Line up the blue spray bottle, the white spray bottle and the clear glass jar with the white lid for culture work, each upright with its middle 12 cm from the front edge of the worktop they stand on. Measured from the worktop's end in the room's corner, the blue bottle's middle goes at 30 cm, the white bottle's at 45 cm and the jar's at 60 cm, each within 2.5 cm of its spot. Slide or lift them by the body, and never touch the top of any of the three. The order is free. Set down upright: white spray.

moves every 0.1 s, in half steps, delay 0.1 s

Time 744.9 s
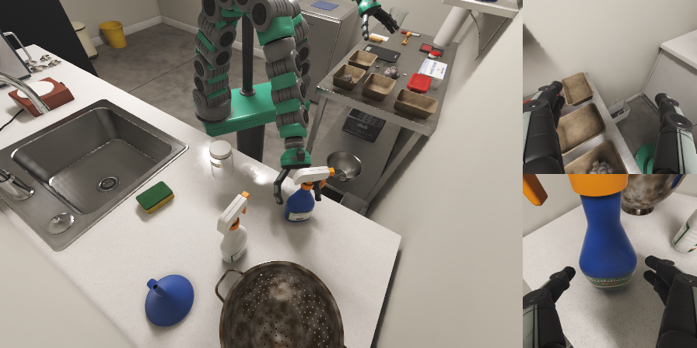C551 R535646354509558419401500489100t500440646i512558646m488558646e511557444 L630592521542553426411509456126t500575645i512426647m488426647e538545578

R474452557497508500500e492470579
R455446551493516498500
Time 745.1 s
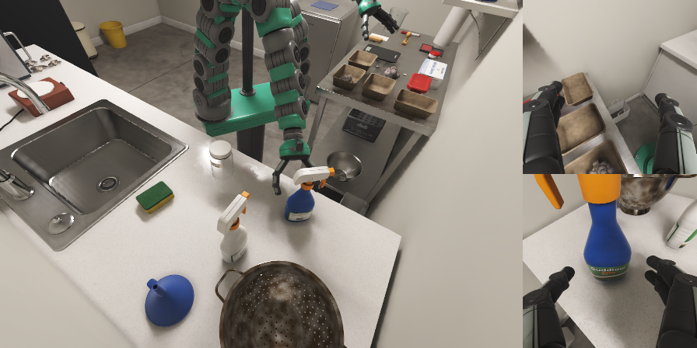C551 R534642360508557418401500490102t500440646i512559646m488559646e510554451 L630592521542553426411509456126t500575645i512426647m488426647e538545578

R433450534492524500500
R418458512493530501500
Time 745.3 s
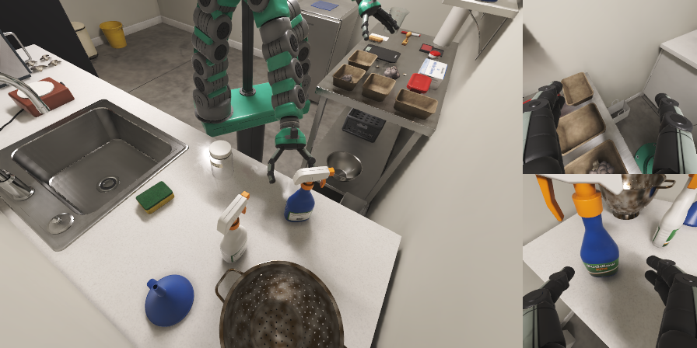C551 R528636365504555416400501496102t500440646i512559647m488559646e508551459 L630592521542553426411509456126t500575645i512426647m488426647e538545578

R414468482493532501500
R418480457493534501500
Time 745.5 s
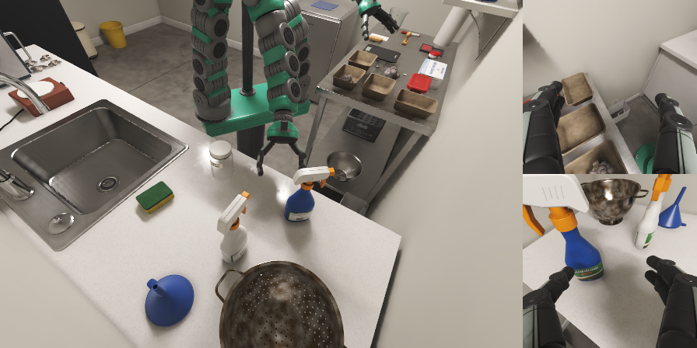C551 R519632365495553415400501507102t500440646i512559647m488559646e503548461 L630592521542553426411509456126t500575645i512426647m488426647e538545578

R430494434491536503500e504512438
R441508423491534503500e522524424
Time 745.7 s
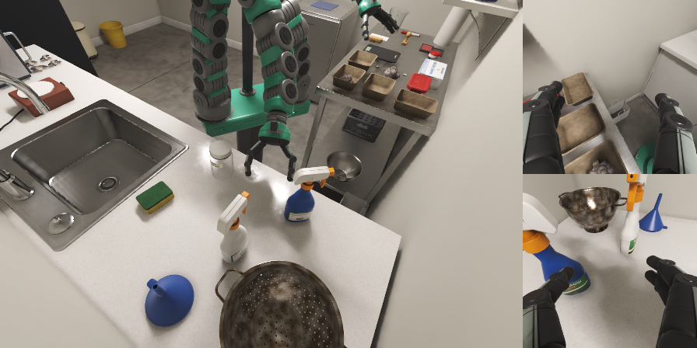C551 R510630360484551415402501518102t500440646i512559647m488559646e500547457 L630592521542553426411509456126t500575645i512426647m488426647e538545578

R454516422493528504500e525532421
R465518428494524503500e523532426
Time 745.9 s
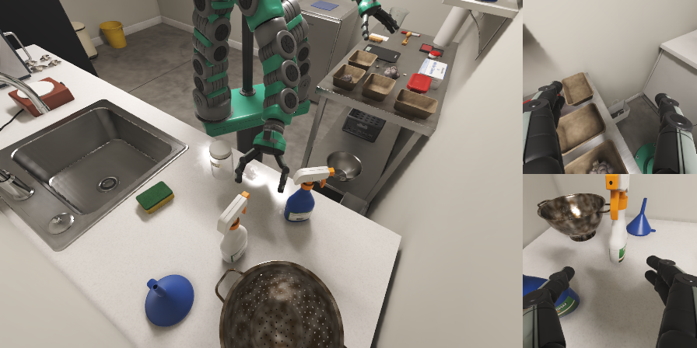C551 R504631352474548416405500530102t500440646i512559647m488559646e502549449 L630592521542553426411510456126t500575645i512426647m488426647e538545578

R475518444494518503500
R485516464496512501500
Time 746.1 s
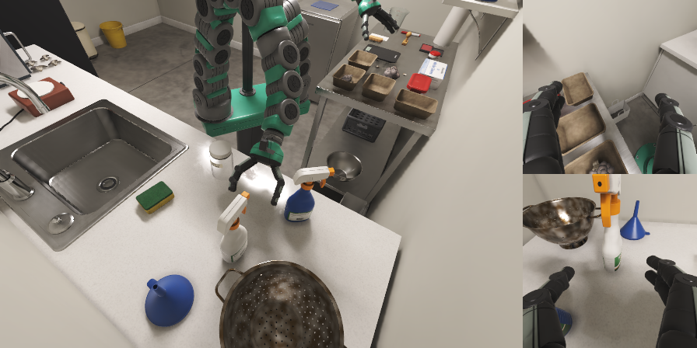C551 R500633345467547418407500537102t500440646i512559647m488559646e503552441 L630592521542553426411510456126t500575645i512426647m488426647e538545578

R492510480
hold
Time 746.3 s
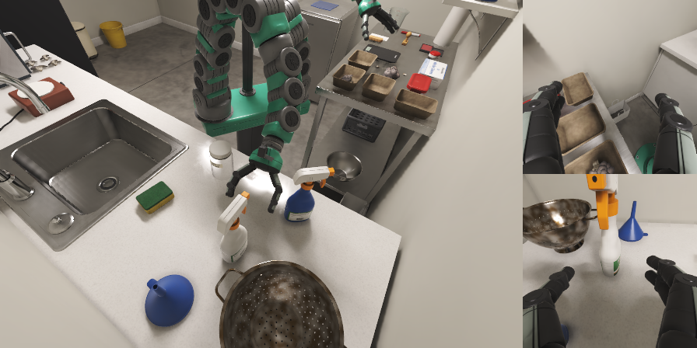C551 R499634342464546419409500541102t500440646i512559647m488559646e505555437 L630592521542553426411510456126t500575645i512426647m488426647e538545578

hold
hold
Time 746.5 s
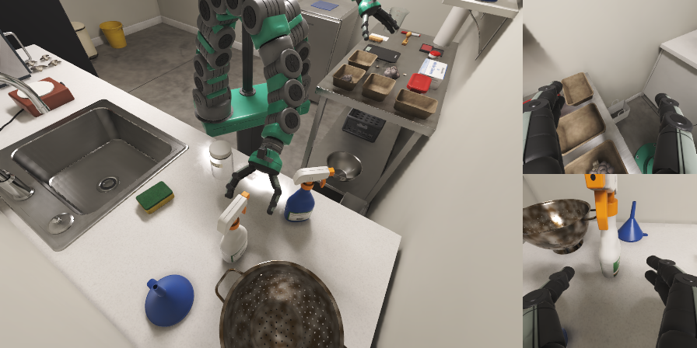C551 R499634341464546419409500541102t500440646i512559647m488559646e505555436 L630592521542553426411510456126t500575645i512426647m488426647e538545578

R491514479t500507500i500494500m500494500
R481530457t500513500i500489500m500488500
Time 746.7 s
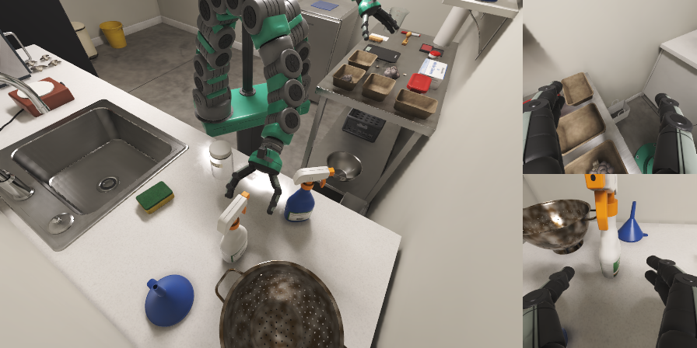C551 R499634341464546419409500541102t500440646i512559647m488559646e505555436 L630592521542553426411509456126t500575645i512426647m488426647e538545578

R473544440i500488500m500488500
R472548436i500488500m500488500
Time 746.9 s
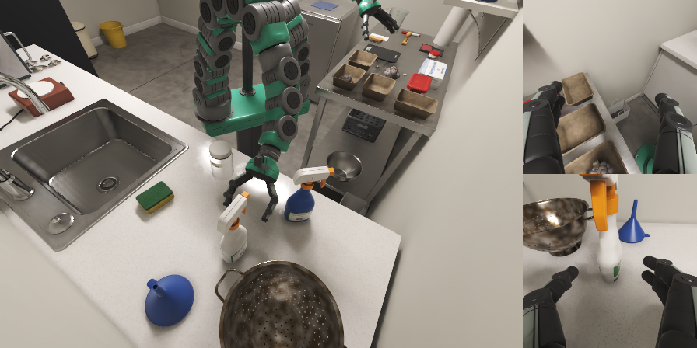C551 R496638336463545419409500541087t500448646i512552647m488552646e505558432 L630592521542553426411509456126t500575645i512426647m488426647e538545578

R473546440t500504500i500495500m500495500
R479536451t500503500i500495500m500495500
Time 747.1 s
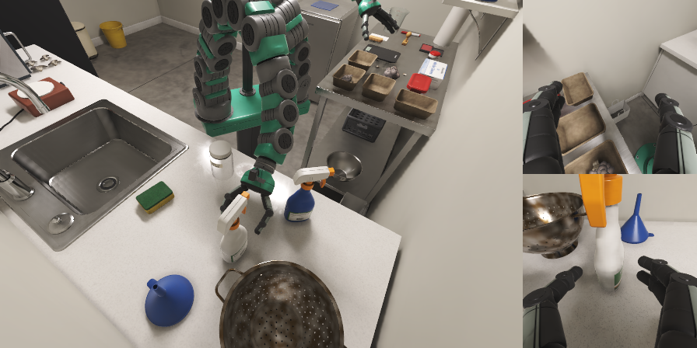C551 R493644329463546419409500541076t500452646i512546647m488546646e505562425 L630592521542553426411510456126t500575645i512426647m488426647e538545578

R485526464499500499500t500505500i500496500m500496500
R491516479t500499500m500496500
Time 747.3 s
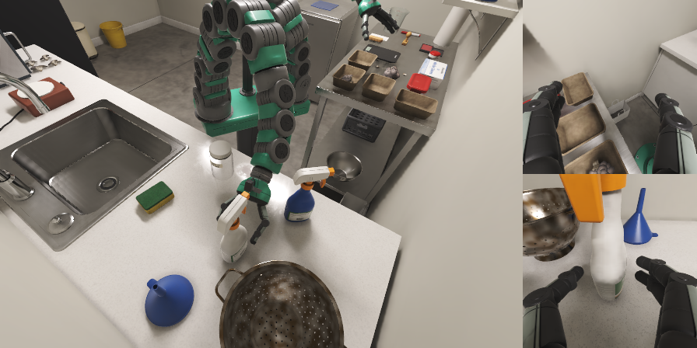C551 R491647324463546419409500541073t500454646i512544647m488544646e505565420 L630592521542553426411510456126t500575645i512426647m488426647e538545578

R496508490t500510499i500488499m500488499
Rt500502500i500498500m500499500
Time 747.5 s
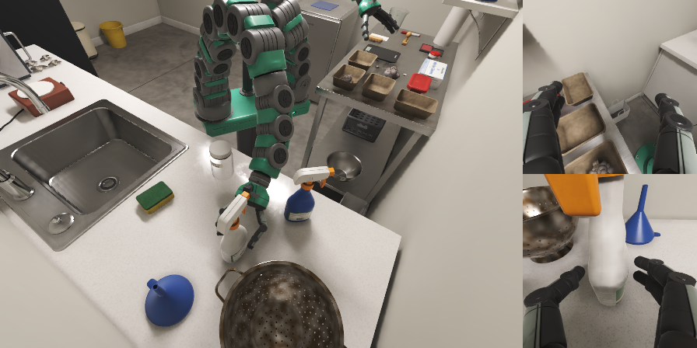C551 R490648322463546419409500541069t500455646i512542647m488541646e505567418 L630592521542553426411510456126t500575645i512426647m488426647e538545578

Rt500507500i500495500m500496500
Rt500499500i500504500m500504500
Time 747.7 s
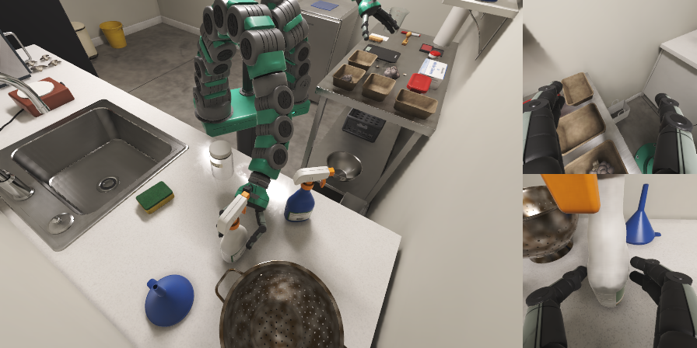C551 R490649322464546419409500541060t500459645i512537646m488537646e505568417 L630592521542553426411509456126t500575645i512426647m488426647e538545578

Rt500503500i500497500m500497500
Rt500505500i500495500m500495500
Rt500505500i500495500m500495500
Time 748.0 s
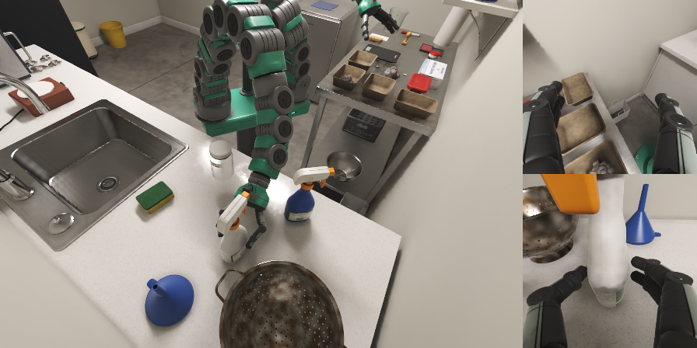C551 R490649322464546419409500541061t500460646i512538646m488538646e504568417 L630592521542553426411509456126t500575645i512426647m488426647e538545578

Rt500505500i500495500m500495500
Rt500505500i500495500m500495500
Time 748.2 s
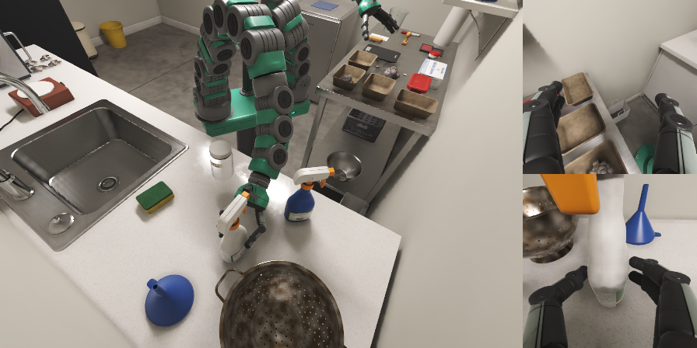C551 R490649322464546419409500541053t500464646i512534646m488534646e504568417 L630592521542553426411509456126t500575645i512426647m488426647e538545578

Rt500505500
Rt500500499i500501500m500495500
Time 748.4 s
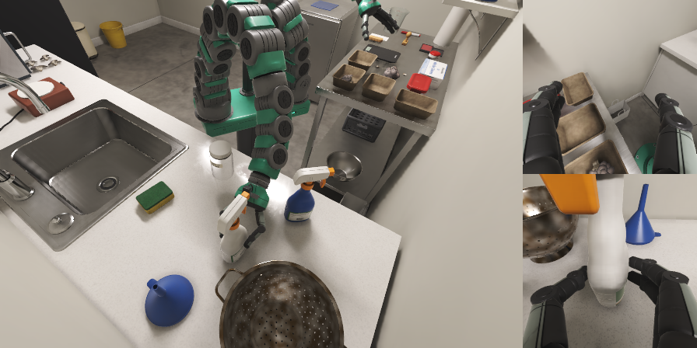C551 R490649322464546419409500541049t500466646i512533646m488532646e504568417 L630592521542553426411509456126t500575645i512426647m488426647e538545578

Rt500506499i500496500
Rt500518495i500487497m500488497
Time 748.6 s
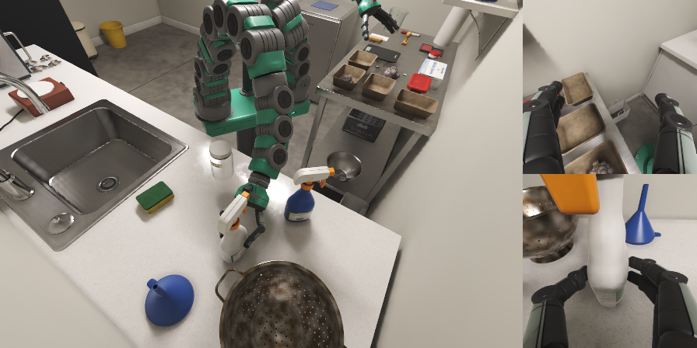C551 R490649322464546419409500541049t500466646i512533647m488531647e504568417 L630592521542553426411509456126t500575645i512426647m488426647e538545578

Rt500529490i500478494m500480494
Rt500531489i500477493m500477493
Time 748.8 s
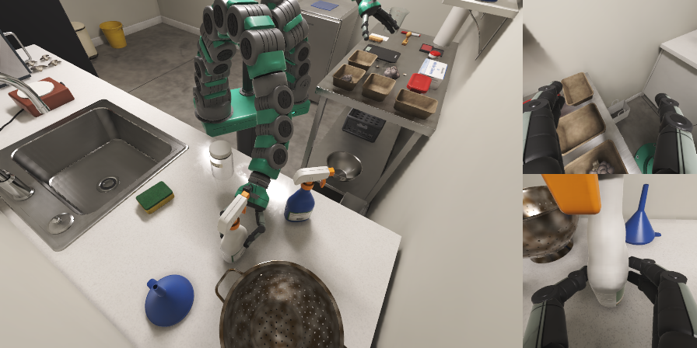C551 R490649322464546419409500541045t500468645i512531647m488530646e504568417 L630592521542553426411510456126t500575645i512426647m488426647e538545578

Rt500531489i500476493m500476493
Rt500530489
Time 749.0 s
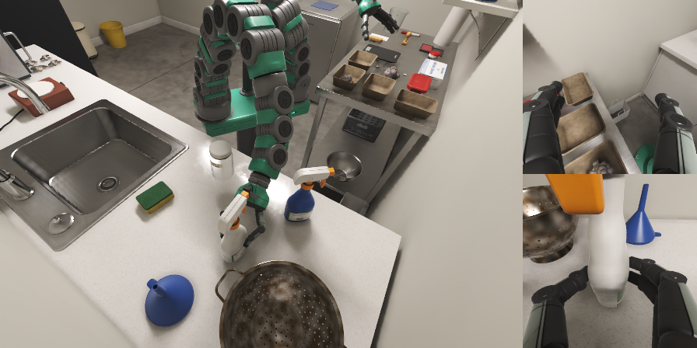C551 R490649322464546419409500541044t500469645i512531646m488530646e505568417 L630592521542553426411510456126t500575645i512426647m488426647e538545578

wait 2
R500490500
R500482503
R504478513
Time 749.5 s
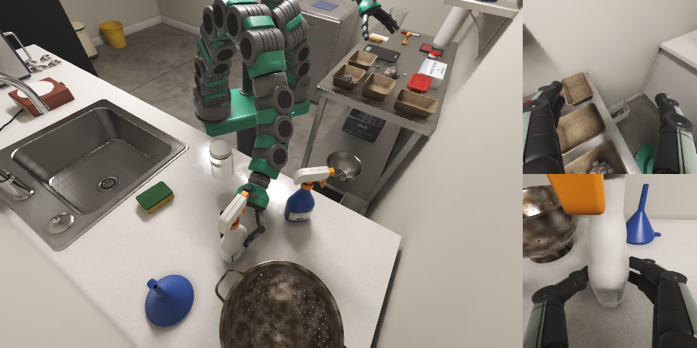C551 R490648322464546419409500541044t500469645i512531646m488530646e504567417 L630592521542553426411509456126t500575645i512426647m488426647e538545578

R509482524
R517482544e517484541
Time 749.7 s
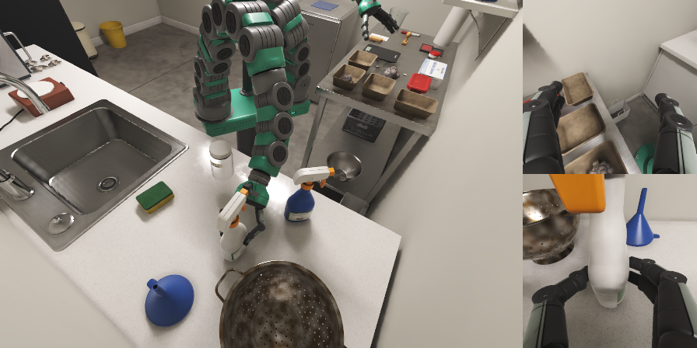C551 R490646323464546419409500541044t500469645i512531646m488530646e504566419 L630592521542553426411510456126t500575645i512426647m488426647e538545578

R522484561
R526490577
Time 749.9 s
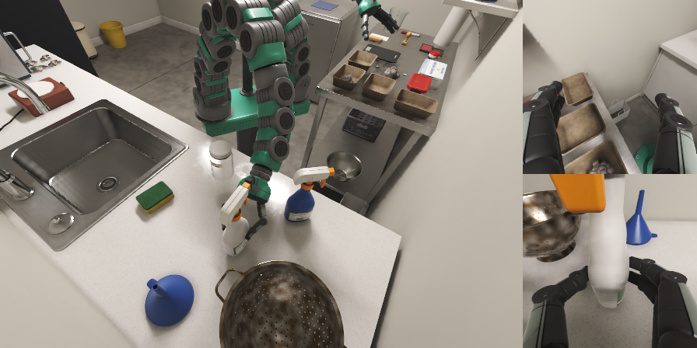C551 R492645327464546419409501541044t500469645i512531646m488530646e505564423 L630592521542553426411510456126t500575645i512426647m488426647e538545578

R527496587
R529498591
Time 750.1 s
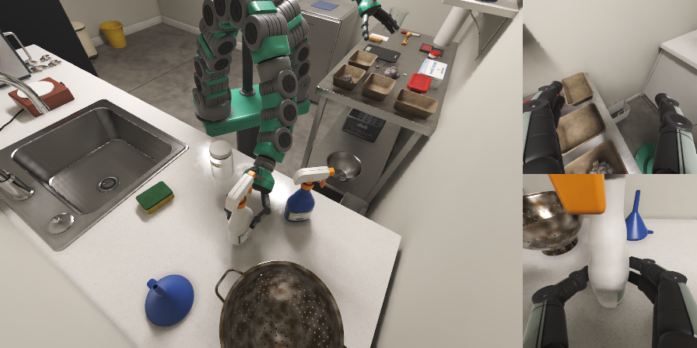C551 R495644335464546419409501541044t500469645i512531646m488530646e507562429 L630592521542553426411509456126t500575645i512426647m488426647e538545578

R529498591
R530502593
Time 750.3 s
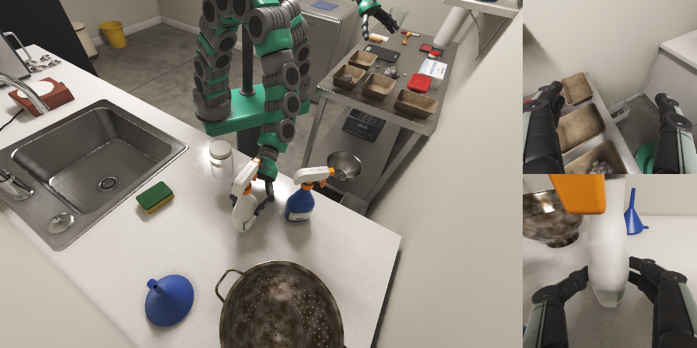C551 R498643345464545418409501541044t500469645i512531646m488530646e510560436 L630592521542553426411509456126t500575645i512426647m488426647e538545578

R530502590
R526502580e521496557
